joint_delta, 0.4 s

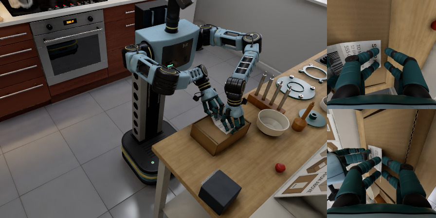R joints 101 10 -109 123 -135 94 116, 434 14 109, 77 -2 -64, -64 -5 -77, 0, tips 19 -9 131, 19 7 131, -19 7 131, -19 -9 130. L joints 104 15 -107 86 -89 73 72, 534 18 100, 25 0 -97, 97 2 25, 10, tips 18 14 131, 19 -12 130, -19 -12 130, -19 14 131. Torso joints 603. Base. Camera 922 -755 906, -56 48 -67, 60 80 8

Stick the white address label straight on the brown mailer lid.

R501499503501503503500521t500493500i500515499m500509500r500493500 L497500498500496496501505t500500500i500496502m500496502r500500500 B500500500
